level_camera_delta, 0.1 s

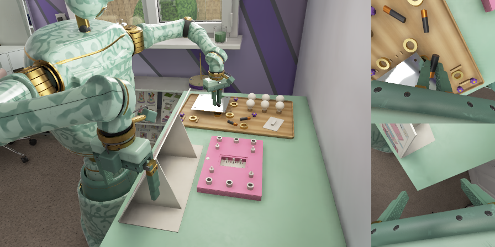R -146 418 419, 1 100 0, 91 0 -42, 110. L 103 602 1106, 0 100 -2, -90 -1 -43, 13. Base. Camera 700, -4 54 84, 100 7 0

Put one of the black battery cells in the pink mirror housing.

R500500500 L500500500500500500487 B519502472
